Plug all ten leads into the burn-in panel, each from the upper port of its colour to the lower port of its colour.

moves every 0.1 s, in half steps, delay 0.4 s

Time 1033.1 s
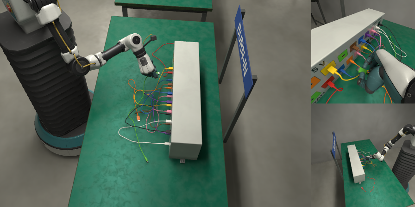C555 R507802512547587512520503402005t518533606i518560608m506546563r490543555l478542550e409766492

R473512524495462507500
R473516524495462505500
R473520522495462505500
R475522524495462505500
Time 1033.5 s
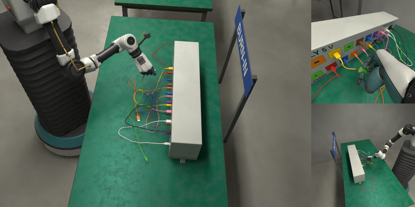C555 R501802517537590522548501412005t518533606i518560608m506546563r490543555l478542550e404765485

R475526524495462505500
R475532524495464505500
R473540524493464505500
R476548526493464505500
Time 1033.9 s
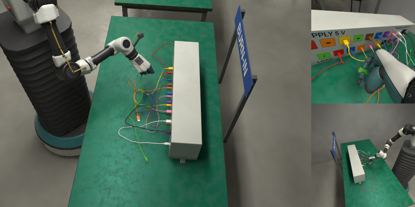C555 R495806522527592527569500428005t518533606i518560608m506546563r490543555l478542550e399764481

R483564531494466503500
R492572538496474501500
R499562535496484501500i502490494
R504546528498494500500t500512494i502488492
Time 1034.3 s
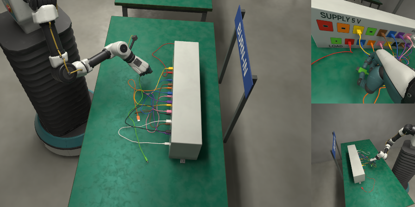C555 R491813526518594528584500445005t518533606i518560608m506546563r490543555l478542550e395764479

R504532514t500511494i502488493
R501526506t500509496i502491495
Rt500509495
R498504500
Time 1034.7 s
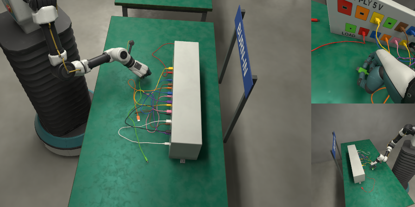C555 R488826532511596527592500462005t518533606i518560608m506546563r490543555l478542550e390769488

Rt500511494i502489494
Rt501513493i502487493
Rt501515491i503485491
hold
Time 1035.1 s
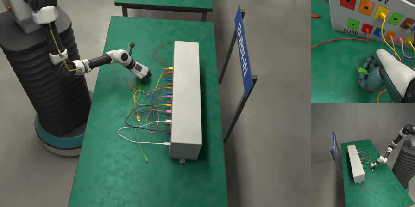C555 R489832534511596527593500462005t518533606i518560607m506546563r490543555l478542550e390771492

Rt500508496i501493496
Rt500499500i500500501
Rt500497500i500502500
Rt500495500i500505500
Rt499489501i499513500m500499503r500498502l501499502
Ri498511500m500499506r500499504l500499503
R500496502t499494500i499507500r500498507l501498506
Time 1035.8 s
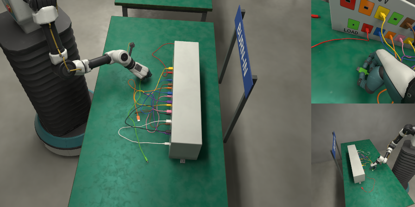C555 R489832534512596527593500462005t518533606i518560607m506546563r490543555l478542550e390771492

Rt499499499i499501500m500500506r500500505l501498504
R498486500500504500500m500499505r500500502l501498503
R495468497500510500500t500501500i500499500m500499505r500499504l500499504
R489456494500520500500t500502500i500498500l500500503
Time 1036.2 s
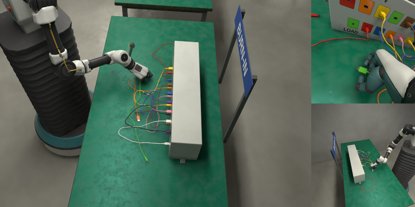C555 R489832534511596527593500462021t517522607i517571607m506545567r490542558l478541553e390771492

R484454488500530500500t501506499i501495498m500500499r500499501l500501501
R480456487500536500500t500502499i500497499m500500501r500500501l501501501
R477456485500538500500t500499500i500500501r500500501
R482464489498532500500t500498501
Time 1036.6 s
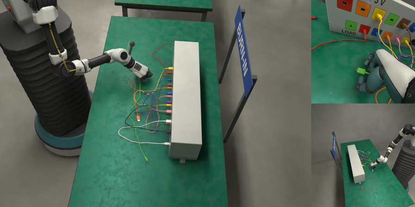C555 R488828533513596527591500458020t517522606i517571607m506544573r490541564l478538558e390771491

R486470490498526500500
R493482495500516500500i500501500
hold
R498496502
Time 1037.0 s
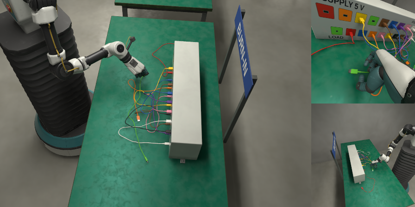C555 R484820530519595523578500437017t517524606i517569607m506543574r490540566l479539559e388771491

hold
hold
hold
hold
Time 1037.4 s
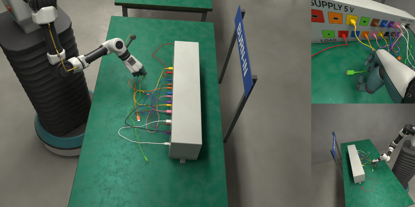C555 R483817529521595521571500430018t517524607i517570608m506543574r490540566l479539560e387772492

R501500504
hold
hold
R500498502
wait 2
R503504504498492500500
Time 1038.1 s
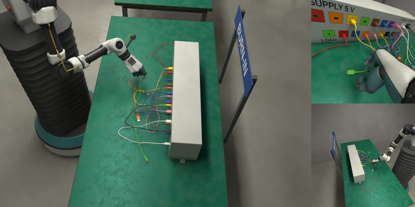C555 R483817529521595521571500430018t517524607i517570608m506543574r490540566l479539560e387772493

R507512505498484500500t500501500i500499500
R511520506500476500500
R514526510500470500500
R514528510500466500500
R516528510500466500500i500499500
R516528510500466500500
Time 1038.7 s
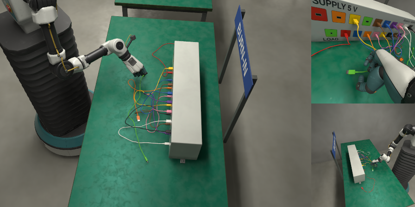C555 R484819529520596522575500434018t517524607i517570608m506543574r490540566l479539560e387771492

R514526510500468500500
R509524509500476500500
R505524505502486500500
R503524504
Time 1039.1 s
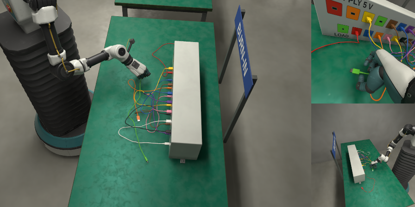C555 R487824531515596525586500450017t517525607i517569608m506543574r490540566l479539560e389770489

R499522504500498500500
R499514504
hold
hold
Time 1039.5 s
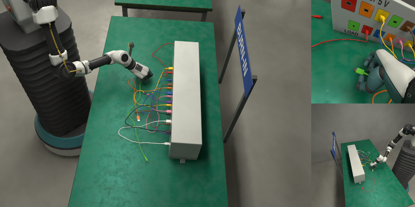C555 R489830533510596527595500467016t517525607i517568608m506543574r490540566l479539560e391770489

Rt501504501i501496501
hold
Ri501495501
Ri500495500
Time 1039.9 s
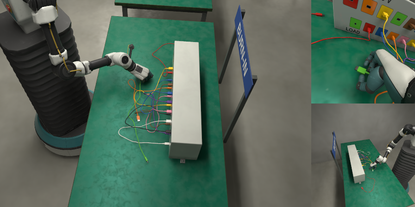C555 R489833533509596528595500469016t517525606i517568607m506543574r490540566l479539560e391770490

Rt500503500i500495500
Ri500495500
Rt499498501i500495501
hold
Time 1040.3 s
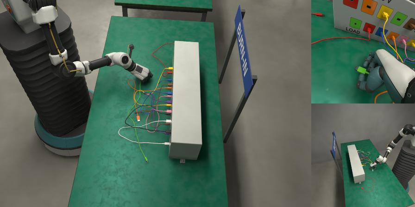C555 R489833533509596528595500469012t518528606i518565608m506543574r490540566l479539560e391770490

Ri500496501
Ri501495500
hold
Rt500503499i501497498m500500499
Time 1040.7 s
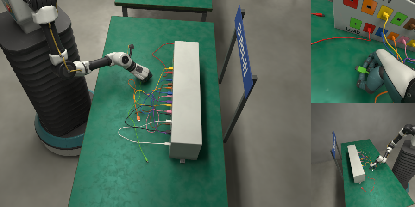C555 R489833533510596528595499469008t518529606i518559608m506543574r490540566l479539560e391770490

Rt501511496i502491494m500500497r500500498l500500498
Rt502519492i503484489r500500497
R498504500t502520491i503482488m500500497l500500497
R500492500t502519490i503480487m500500497r500500497
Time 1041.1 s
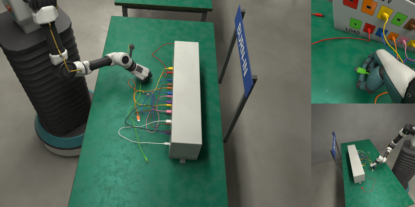C555 R490833533510596528595499469007t518528606i519556608m506543574r490540566l479539560e391770490

R500478498t502519489m500500497r500500497l501501498
R504456497500504500500t502517490i504481487m500500497l501501498
R505438495500512500500t501512493i503485491m500500497r500500497l501501498
R510434488500522500500t500507495i502489494m500500497l500500498
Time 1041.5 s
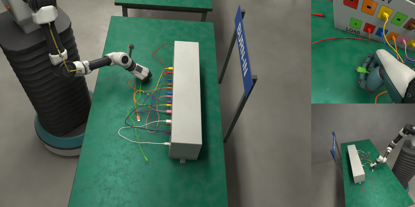C555 R489833533509595528595500469004t517532606i519557608m506544571r490540563l479540557e391770490

R516438483498532500500m500500497r500501497l500500498
R519446481498538500500t500507496i502489494m500500497l500500498
R521452481498538500500t501509494i503487492r500501498l500501498
R521460479500538500500t501511493i503485491m500501498
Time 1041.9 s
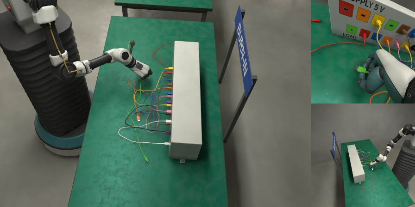C555 R490824532511596527593500464003t518533607i519557608m506544567r490540560l479541555e392768487

R521466479500538500500t500507496i502489494r499501498l500501498
R519470479498538500500m500501499
R519472481498538500500r500501499
R519474481498538500500r500501500
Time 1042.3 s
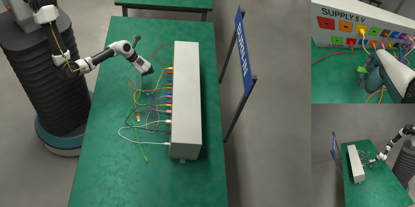C555 R494814527517596524581500442003t518533607i518557609m506544564r490541557l479541552e397767486

R521478481500538500500
R521480481498538500500
R521482479498538500500
R519484479498538500500
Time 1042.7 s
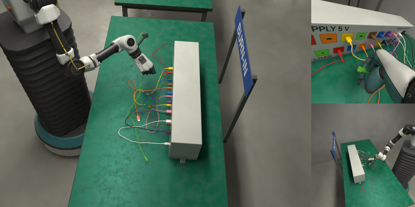C555 R498809523522596519565500424004t518533607i518558609m506545563r490542556l478542551e402768490

R519488479500538500500
R521492481500536500500
R521498481498538500500
R519504481498538500500
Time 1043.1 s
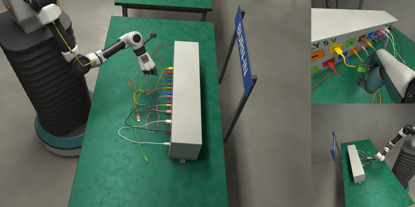C555 R503805517526596511540500408004t518533607i518558609m506545563r490543556l478542551e409767496

R517508481500536500500
R514508484500528500500
R510506488500520500500
R505500495500512500500
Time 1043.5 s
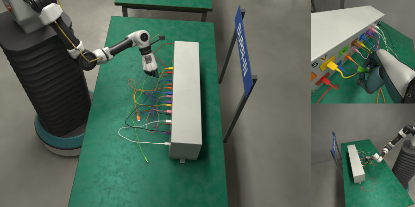C555 R507804513528596505517500402004t518533607i518558609m506545563r490543556l478542551e416766502

hold
hold
R496498501
hold
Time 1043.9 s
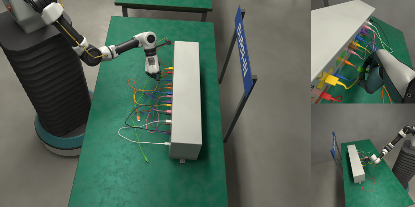C555 R511807509528596499496500400004t518533607i518558609m506545563r490543556l478542551e422764508

hold
hold
R498496500
hold
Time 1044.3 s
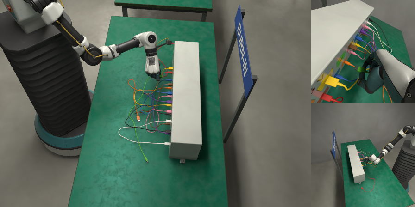C555 R511807509528596498494500400004t518533607i518558609m506545563r490543556l478542551e422764509

R498494498
hold
R498496500
hold
R502496502499500496500
R510496500498498488500
R516496500497498480500
R522496499496500476500
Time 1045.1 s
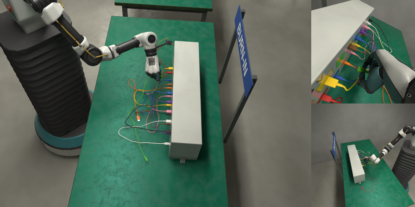C555 R511806509528596498495500400004t518533607i518558609m506545563r490543556l478542551e422764508

R526494498496500474500
R528496498498500472500
R526496498498498474500
R522496499497498478500
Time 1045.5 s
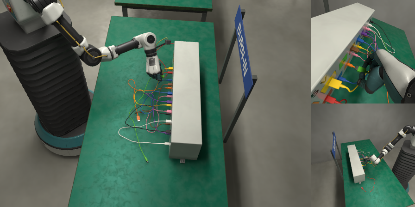C555 R513806509535594498495499400004t518533607i518558609m506545563r490543556l478542551e421764508

R516496498498500484500
R510496500498500490500
R506496501
hold
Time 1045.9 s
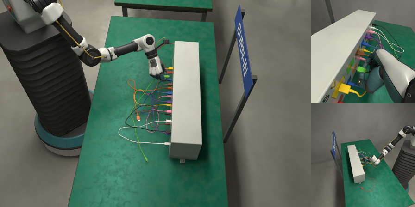C555 R520806508551586496495498400004t518533607i518558609m506545563r490543556l478542551e420765509

hold
hold
hold
hold
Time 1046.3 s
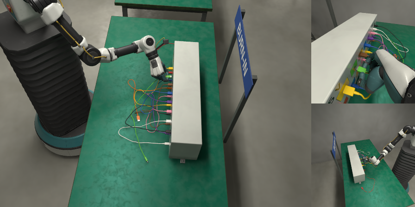C555 R523806508558582495496497400004t518533607i518558609m506545563r490543556l478542551e420765510

Rt499506496i502488493
R500496502
hold
hold
